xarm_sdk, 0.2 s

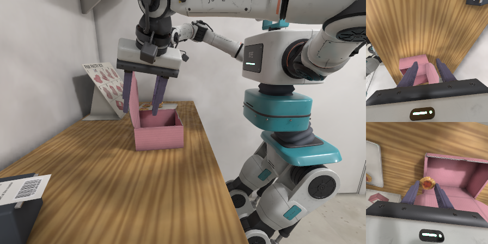R 522 -28 118, 24 1 -97, -8 100 -1, 52. L 522 293 166, 27 -42 -86, 96 23 18, 62. Base. Camera 422 812 290, -2 -95 -30, -100 2 -1
right.set_servo_cartesian([521.9, -28.2, 118.4, -179.5, 13.6, -175.3])
right.set_gripper_position(344)
left.set_servo_cartesian([522.4, 293.1, 166.2, 167.9, 27.9, 97.9])
left.set_gripper_position(412)
base.move(0.0, 0.0, 0.0)

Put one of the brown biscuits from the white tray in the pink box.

right.set_servo_cartesian([525.7, 35.2, 117.5, -179.9, 14.0, -174.5])
right.set_gripper_position(330)
left.set_servo_cartesian([522.3, 293.1, 166.4, 168.0, 28.0, 97.9])
